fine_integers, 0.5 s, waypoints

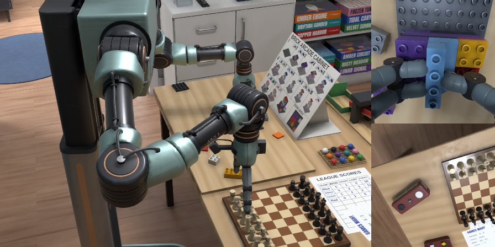R 349 -360 326, 0 0 -100, 0 100 0, 126, tips 0 -75 146, 12 74 147, -12 74 147. L 433 417 91, 2 0 -100, -95 -32 -2, 10, tips 0 15 128, 12 -12 130, -12 -12 130. Base. Camera 232 -1289 1107, -2 84 -54, 100 0 -3
34916,-35972,32551,2,-31404,-27,12610,0,-7489,14558,1152,7363,14674,-1152,7363,14674,43315,41724,9067,-25436,18207,-206,1010,0,1511,12842,1151,-1209,13004,-1152,-1210,12980,0,0,0

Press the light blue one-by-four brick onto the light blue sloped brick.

34910,-35985,32537,0,-31393,-27,12610,0,-7487,14560,1151,7360,14675,-1152,7360,14675,43193,41691,8326,-25478,18260,-195,0,0,237,12110,1152,-128,12475,-1151,-129,12456,10,-1,-2
